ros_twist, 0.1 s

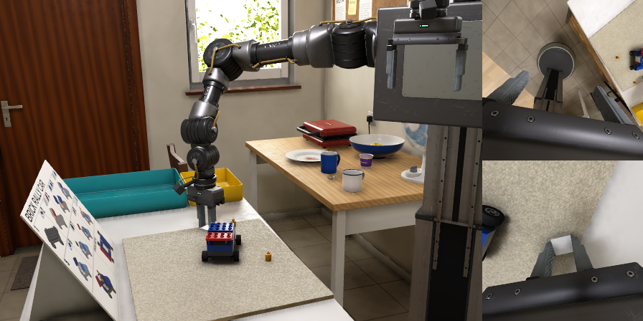R 265 -616 24, 0 0 -100, -12 -99 0, 31. L 316 -15 465, 0 0 -100, 0 -100 0, 110. Base. Camera 1257 219 560, -79 -56 -25, -57 82 -3

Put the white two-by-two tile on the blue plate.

right_twist: {linear: {x: 0.001, y: -0.001, z: 0.079}, angular: {x: 0.00, y: 0.00, z: 0.00}}
right_gripper: {position: 0.000}
left_twist: {linear: {x: 0.000, y: 0.000, z: 0.000}, angular: {x: 0.00, y: 0.00, z: 0.00}}
left_gripper: {position: 0.110}
cmd_vel: {linear: {x: 0.000, y: 0.000}, angular: {z: 0.00}}
